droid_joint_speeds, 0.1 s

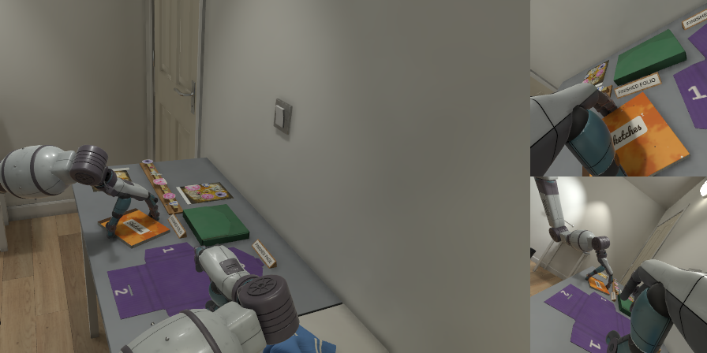R joints 61 35 -22 78 112 -84 -74, 738 -193 126, 0 58 -82, 0 82 58, 39, tips 22 17 145, 22 100 146, 8 54 93. L joints 46 40 -30 114 13 -89 57, 692 288 14, 1 4 -100, -92 -39 -2, 119, tips 21 19 148, 30 -133 151, 6 -134 152. Torso joints 464. Base. Camera 462 -886 713, 45 80 -40, 89 -45 9

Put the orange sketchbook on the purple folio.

[0.00, 0.00, 0.00, 0.01, 0.00, 0.00, 0.00, 0.67, 0.000, 0.000, 0.000, 0.000, 0.000, 0.000, 0.000, 0.000, 0.000, 0.02, 0.00, 0.01, 0.01, 0.04, -0.04, -0.01, 0.02, 0.000, 0.000, 0.000, 0.000, 0.000, 0.000, 0.000, 0.000, 0.000, 0.000, -0.003, 0.000, 0.00]
